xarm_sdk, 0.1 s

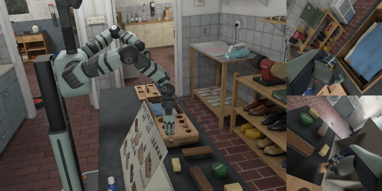R 493 -424 124, 0 0 -100, -29 -96 0, 6, tips 13 29 104, 17 46 105, 3 50 106, -10 42 102. L 555 130 182, -21 1 -98, -98 4 21, 36, tips 13 -15 105, 18 -63 105, 4 -64 105, -11 -64 102. Base. Camera 227 -1350 728, 14 91 -39, 98 -19 -8
right.set_servo_cartesian([492.9, -423.6, 124.3, -179.9, 0.2, -17.1])
right.set_gripper_position(63)
right.move_thumb(12.8, 29.3, 104.1)
right.move_index(17.2, 45.9, 105.4)
right.move_middle(2.6, 49.9, 105.7)
right.move_ring(-10.5, 41.5, 102.2)
left.set_servo_cartesian([555.4, 129.9, 182.1, 168.0, 0.1, -92.1])
left.set_gripper_position(381)
left.move_thumb(12.7, -14.8, 104.6)
left.move_index(17.9, -63.2, 105.3)
left.move_middle(3.6, -63.9, 105.1)
left.move_ring(-10.7, -63.7, 102.3)
base.move(0.0, 0.0, 0.0)

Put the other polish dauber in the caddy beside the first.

right.set_servo_cartesian([497.3, -420.5, 143.1, -179.9, 0.3, -13.0])
right.set_gripper_position(0)
right.move_thumb(13.4, 44.8, 98.2)
right.move_index(16.6, 36.8, 101.7)
right.move_middle(3.6, 41.9, 101.7)
right.move_ring(-10.5, 41.9, 102.2)
left.set_servo_cartesian([555.4, 130.0, 182.1, 168.0, 0.0, -92.1])
left.set_gripper_position(383)
left.move_thumb(12.8, -14.6, 104.6)
left.move_index(17.9, -63.3, 105.3)
left.move_middle(3.7, -63.9, 105.1)
left.move_ring(-10.7, -63.7, 102.2)
base.move(-0.3, -0.1, 0.0)
